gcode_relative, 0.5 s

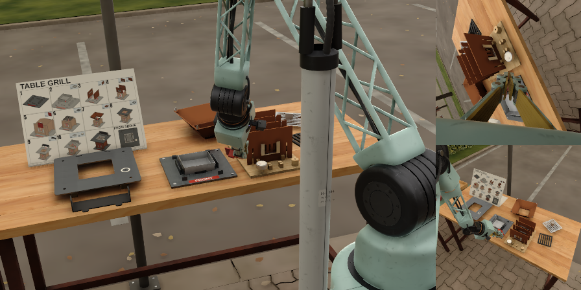R 730 105 96, 59 -26 -77, -57 53 -62, 2. Camera -765 568 852, 88 -23 -42, -27 -96 -5

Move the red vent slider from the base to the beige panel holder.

G91 G1 X6.2 Y-33.3 Z16.4 A8.7 B11.4 C14.2 S0.0
